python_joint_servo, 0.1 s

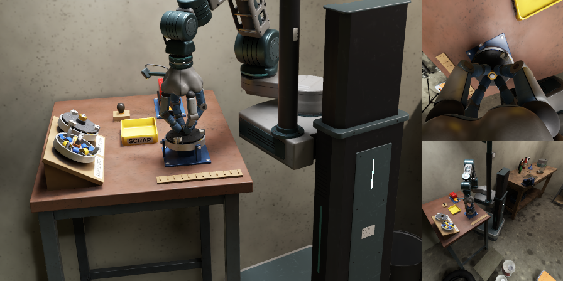R joints -29 -87 18 98 0 64 -152, 30 427 89, 0 0 -100, -2 -100 0, 17, tips 0 -18 157, 16 0 157, 0 18 157, -18 0 157. Torso joints 543. Base. Camera -1363 1110 714, 81 -44 -40, -49 -87 -3
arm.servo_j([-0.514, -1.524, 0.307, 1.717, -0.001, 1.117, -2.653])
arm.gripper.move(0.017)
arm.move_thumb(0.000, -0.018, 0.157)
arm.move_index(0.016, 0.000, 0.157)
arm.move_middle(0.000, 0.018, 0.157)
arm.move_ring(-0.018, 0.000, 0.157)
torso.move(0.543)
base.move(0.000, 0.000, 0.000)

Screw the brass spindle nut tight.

arm.servo_j([-0.525, -1.513, 0.305, 1.721, 0.000, 1.116, -2.199])
arm.gripper.move(0.002)
arm.move_thumb(0.000, -0.012, 0.154)
arm.move_index(0.007, 0.000, 0.152)
arm.move_middle(0.000, 0.007, 0.152)
arm.move_ring(-0.008, 0.000, 0.152)
